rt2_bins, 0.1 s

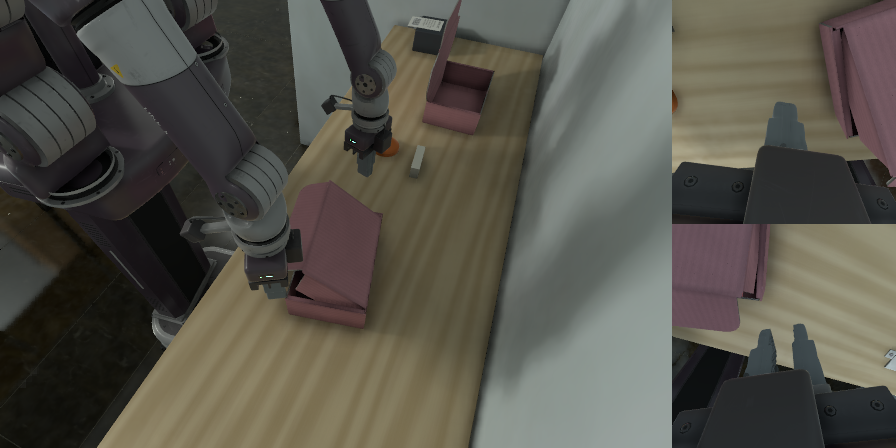R 384 -240 202, 0 0 -100, 37 -93 0, 20. L 452 104 132, 0 -1 -100, -42 -91 0, 0. Base. Camera 540 -480 714, -15 58 -80, 97 26 0

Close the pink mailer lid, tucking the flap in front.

0 129 135 136 128 128 151 177 139 128 127 128 128 105 254 128 128 128
